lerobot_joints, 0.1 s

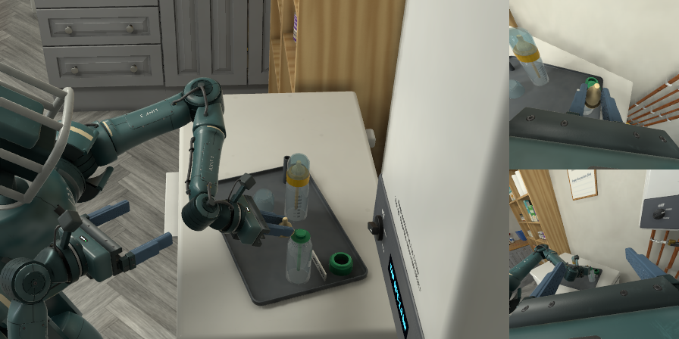R joints 76 48 -10 133 -91 71 24, 344 -121 492, 59 81 -7, 81 -58 12, 110. L joints 103 42 -106 124 38 -104 -68, 511 240 183, 73 49 -48, 56 -83 0, 26. Torso joints 366. Base. Camera 731 -1030 1443, -17 74 -65, 97 23 1
{"right_j1.pos": 76.0, "right_j2.pos": 48.0, "right_j3.pos": -10.2, "right_j4.pos": 132.8, "right_j5.pos": -91.0, "right_j6.pos": 71.4, "right_j7.pos": 23.9, "right_grip.pos": 100, "left_j1.pos": 103.2, "left_j2.pos": 42.4, "left_j3.pos": -106.4, "left_j4.pos": 123.8, "left_j5.pos": 37.9, "left_j6.pos": -104.4, "left_j7.pos": -68.1, "left_grip.pos": 24, "t1.pos": 366.4, "forward.pos": 0.0, "left.pos": 0.0, "turn_left.pos": 0.0}

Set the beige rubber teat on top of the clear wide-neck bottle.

{"right_j1.pos": 76.2, "right_j2.pos": 48.0, "right_j3.pos": -10.2, "right_j4.pos": 132.6, "right_j5.pos": -90.9, "right_j6.pos": 71.4, "right_j7.pos": 23.9, "right_grip.pos": 100, "left_j1.pos": 102.9, "left_j2.pos": 44.6, "left_j3.pos": -107.3, "left_j4.pos": 119.3, "left_j5.pos": 35.9, "left_j6.pos": -98.6, "left_j7.pos": -71.9, "left_grip.pos": 22, "t1.pos": 365.3, "forward.pos": -0.1, "left.pos": -0.3, "turn_left.pos": 0.0}
